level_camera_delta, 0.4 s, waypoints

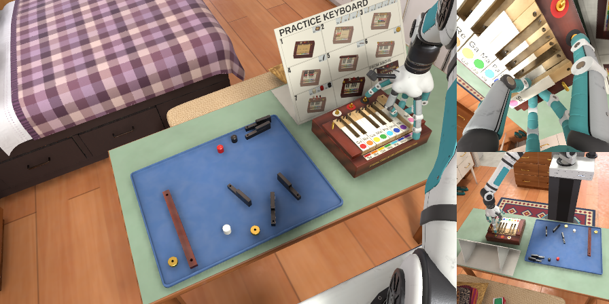R 387 738 707, -3 100 1, 91 2 42, 20, tips 0 -18 147, 94 -31 143, 11 15 146, -11 15 147, -94 -30 143. Base. Camera 826, -10 77 63, 99 13 0

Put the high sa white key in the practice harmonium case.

R500495500501500497485t500507497i500500500m500495498r500494498l500500500 B500500500
